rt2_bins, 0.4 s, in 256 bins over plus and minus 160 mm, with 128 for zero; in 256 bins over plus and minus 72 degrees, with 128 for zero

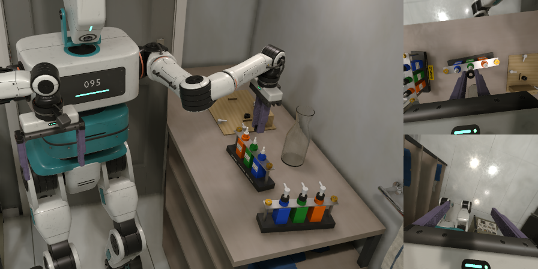R 332 -168 257, 0 0 -100, 0 -100 0, 128. L 299 514 185, 0 0 -100, -99 13 0, 24. Base. Camera 1310 -381 1088, -67 45 -58, 49 87 10

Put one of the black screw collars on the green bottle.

0 128 128 128 128 128 128 0 128 128 116 128 128 128 228 128 128 128
